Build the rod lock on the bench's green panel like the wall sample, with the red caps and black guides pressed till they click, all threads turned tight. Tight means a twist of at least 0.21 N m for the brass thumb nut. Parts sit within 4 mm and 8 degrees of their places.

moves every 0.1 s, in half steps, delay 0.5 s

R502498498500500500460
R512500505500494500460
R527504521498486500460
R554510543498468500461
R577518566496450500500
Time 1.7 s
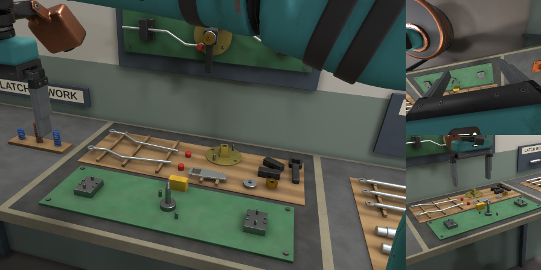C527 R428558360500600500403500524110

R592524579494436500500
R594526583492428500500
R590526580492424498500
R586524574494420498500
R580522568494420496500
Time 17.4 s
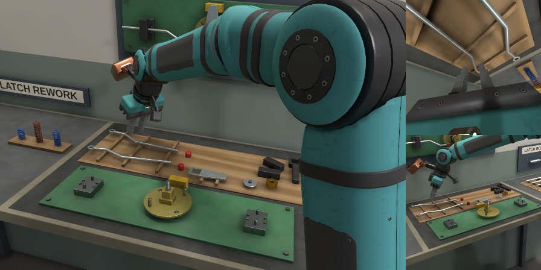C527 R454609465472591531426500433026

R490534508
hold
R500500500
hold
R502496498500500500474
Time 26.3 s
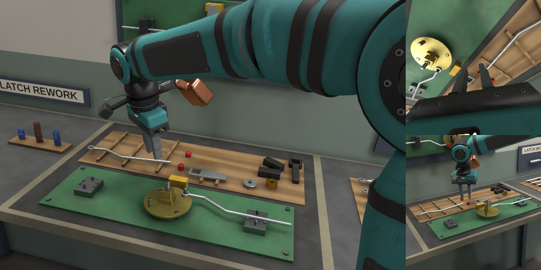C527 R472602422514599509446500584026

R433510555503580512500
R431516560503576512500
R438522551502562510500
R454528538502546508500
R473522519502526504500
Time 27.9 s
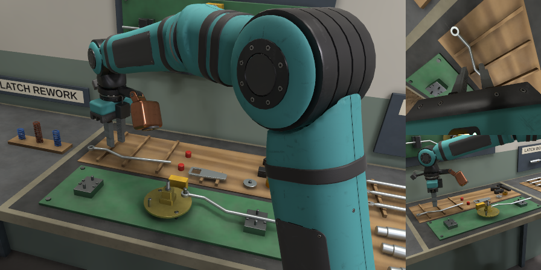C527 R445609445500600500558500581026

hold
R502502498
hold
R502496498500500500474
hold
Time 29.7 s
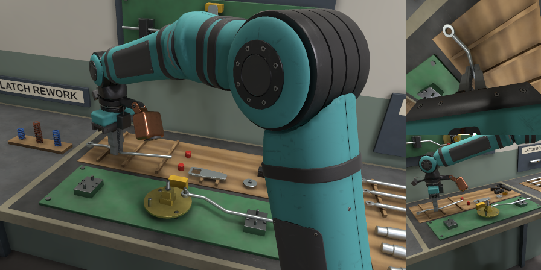C527 R445615444500600500553500585007

R512488457500420500500
R510488459500420500500
R510490459500420498500
R510490459502420500500
R510490461502420500500
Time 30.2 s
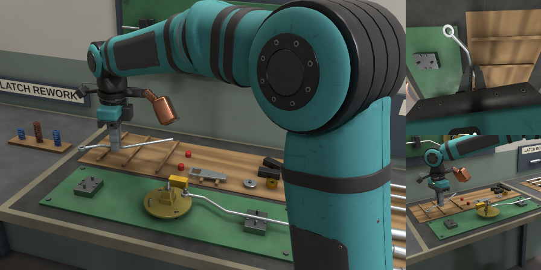C527 R447608435500600500500500600007

R510492461502420500500
R510492461500420500500
R510492459500420500500
R512494459500420500500
R512494459500418500500
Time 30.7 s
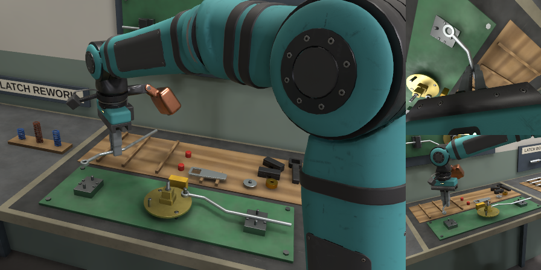C527 R449607427500600500443500582007

R512494459500418502500
R510498457500418502500
R510498455500420502500
R512498451502420500500
R514500451500420500500
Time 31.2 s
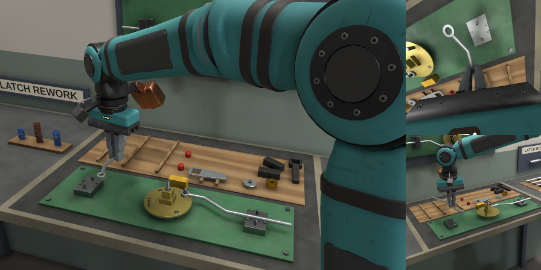C527 R451606419500600500406500535007

R515504447500422500500
R515508447500426500500
R512516455500440500500
R508520468500458502500
R505518484500478502500
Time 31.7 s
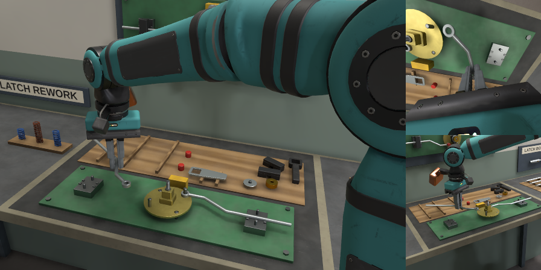C527 R453606410500600500403500474007

hold
R502500496500498500500
hold
hold
R500496498
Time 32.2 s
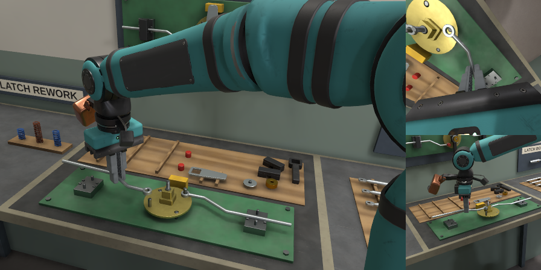C527 R456609400500600500428500430007

hold
hold
hold
R502498498500498500500
R502502498
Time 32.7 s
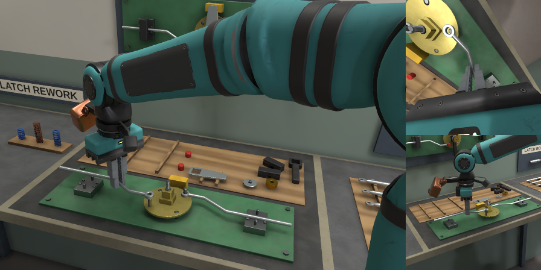C527 R456610399500600500431500428007

R502506498
R502510498
R502510498
R502510498
R502510498
R500512498
R500512498
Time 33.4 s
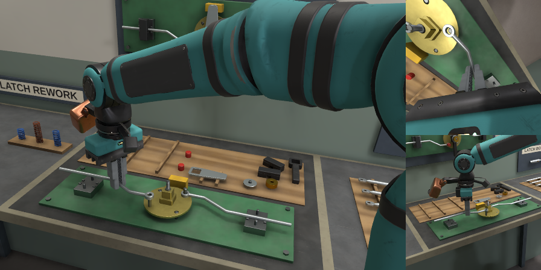C527 R456611399500600500432500427007

R500512498
R502510498
R502508498
hold
hold
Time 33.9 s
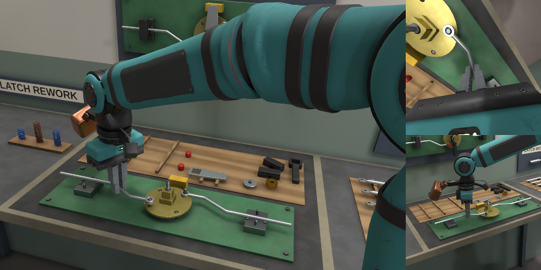C527 R456614399500600500432500427007

R502498498
hold
hold
R502498498500500500511
hold
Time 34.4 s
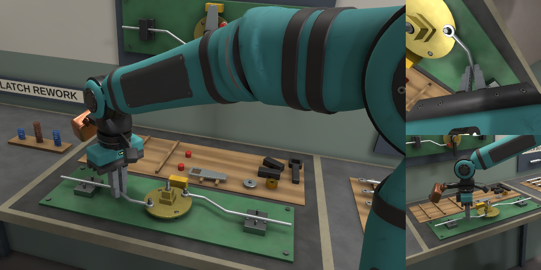C527 R456617399500600500432500427007

hold
R500496498
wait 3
R502480498
R506460502502500502500
R523442521504500504500
R542440544508500508515
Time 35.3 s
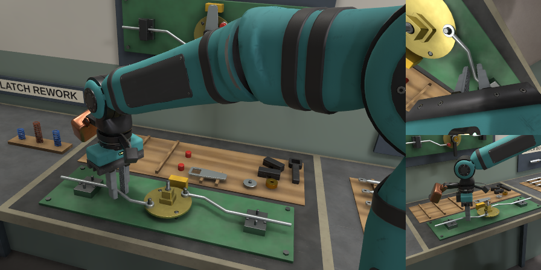C527 R456617399500600500432500427018

R563450567511502511500
R574462580515502515500
R582474586517502517500
R583482590519502517500
R585490592521502519500
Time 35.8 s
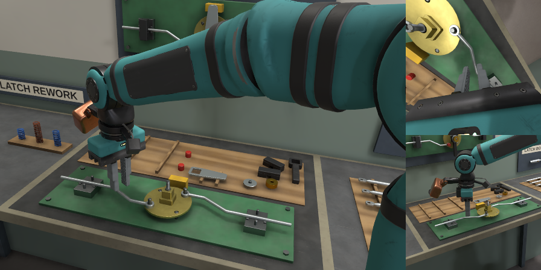C527 R458611401499600501432500427020

R585494594521502519500
R583498594521502519500
R581502594519502517500
R579510594519502515500
R573518590517502513500
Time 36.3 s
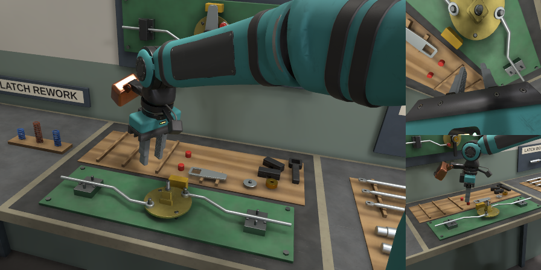C527 R474604419487599511431499428033

R554524573512502509500
R533528552508500506500
R515520527504500504500
hold
R502500502
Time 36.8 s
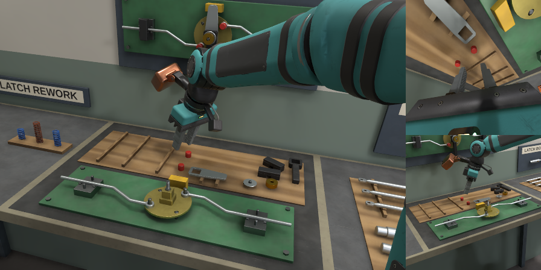C527 R491605440474593525430499429033

hold
hold
hold
R494516504
R488534509
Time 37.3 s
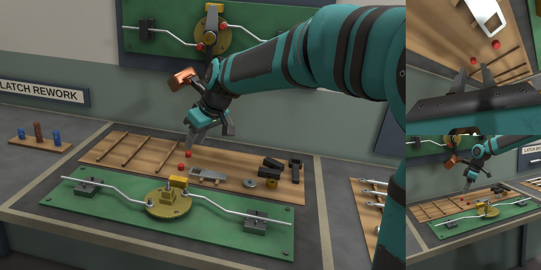C527 R497610449470591529430499429033

R485552515
R485550515
R490534508
hold
hold
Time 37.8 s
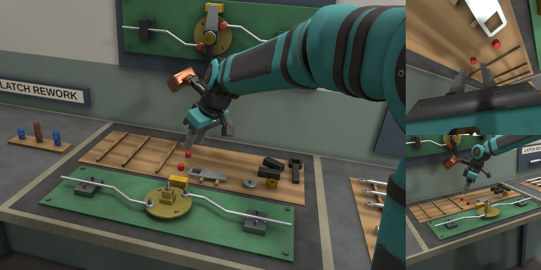C527 R496611450470591529429500429033

hold
R502496500500500500467
hold
hold
hold
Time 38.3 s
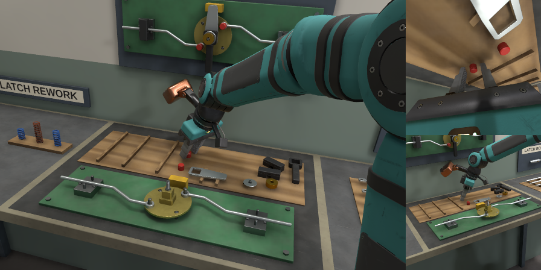C527 R493619452470591529430500429033

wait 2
R500478496
R500458492502498500500
R500436468502490500500
R501430440502482500500
R499438410500474500500
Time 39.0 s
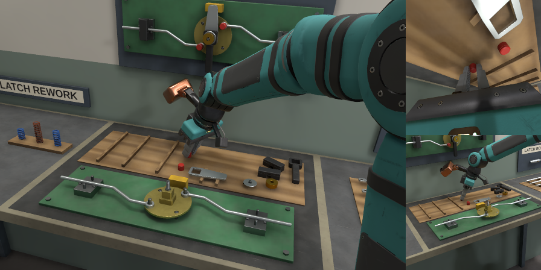C527 R493619452470591529430500429016

R499450392500468500500
R498466382498464500500
R500474376498462500500
R500484374498462500500
R498490372498462500500
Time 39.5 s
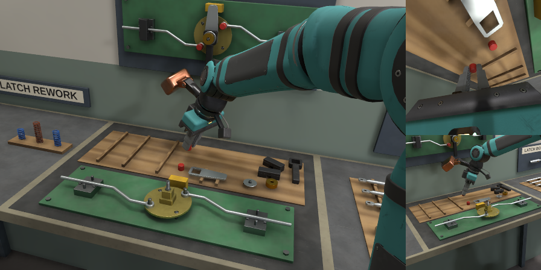C527 R493609446469591528434501425016

R498498374498464500500
R498506380498468500500
R499518406498478500500
R499526436500486500500
R500522468
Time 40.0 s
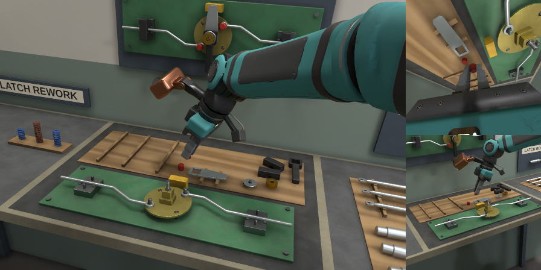C527 R493603421463591519456501410016

hold
hold
hold
hold
R500498498
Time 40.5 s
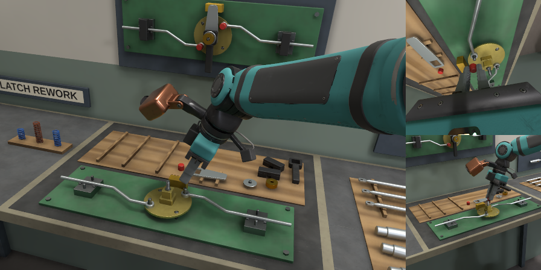C527 R493606401460591511474500404016

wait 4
R502502498
R502506498
R502510498
R500512498
R500512498
R500512498
R500512498
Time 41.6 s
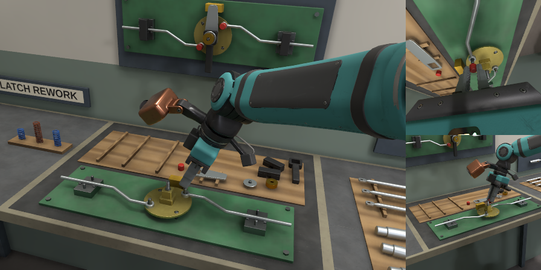C527 R493607400460591511474500403016

R500510498
hold
hold
hold
R502504498
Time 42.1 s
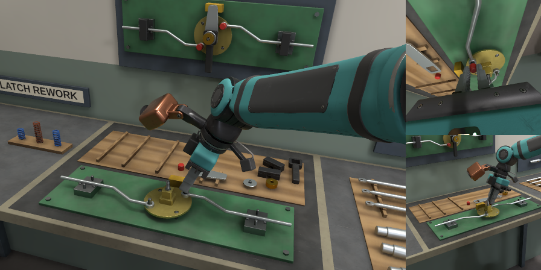C527 R493610400460591511474500403016

R502510498
R502514498
R500516498
R500518498
R500522498498500498500
hold
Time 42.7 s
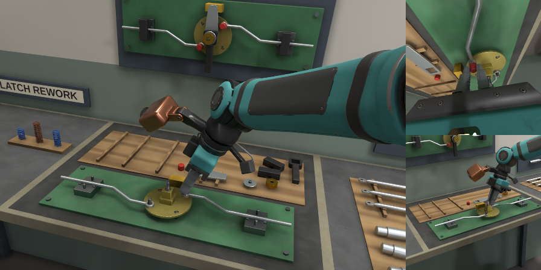C527 R493612400460591511474500403016

hold
hold
hold
R500508498
R500500498500500496511
